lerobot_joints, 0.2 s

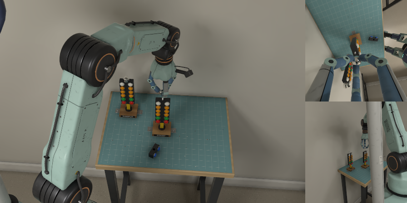R joints 10 16 95 2 61 -165, 476 -79 247, 0 0 -100, -90 43 0, 18, tips 0 -16 146, 15 8 146, -16 9 146. Torso joints 280. Base. Camera -310 -398 1149, 60 27 -75, 42 -91 0
{"j1.pos": 9.6, "j2.pos": 16.0, "j3.pos": 95.2, "j4.pos": 1.7, "j5.pos": 61.1, "j6.pos": -164.9, "grip.pos": 13, "thumb_x.pos": 0.0, "thumb_y.pos": -15.6, "thumb_z.pos": 146.3, "index_x.pos": 15.2, "index_y.pos": 8.4, "index_z.pos": 146.5, "middle_x.pos": -16.0, "middle_y.pos": 9.0, "middle_z.pos": 146.4, "t1.pos": 279.7, "forward.pos": 0.0, "left.pos": 0.0, "turn_left.pos": 0.0}

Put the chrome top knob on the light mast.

{"j1.pos": 9.7, "j2.pos": 16.6, "j3.pos": 94.4, "j4.pos": 1.7, "j5.pos": 61.3, "j6.pos": -165.9, "grip.pos": 2, "thumb_x.pos": 0.0, "thumb_y.pos": -5.9, "thumb_z.pos": 141.8, "index_x.pos": 0.2, "index_y.pos": 1.8, "index_z.pos": 138.3, "middle_x.pos": -0.3, "middle_y.pos": 1.5, "middle_z.pos": 138.4, "t1.pos": 279.7, "forward.pos": 0.0, "left.pos": 0.2, "turn_left.pos": 0.0}
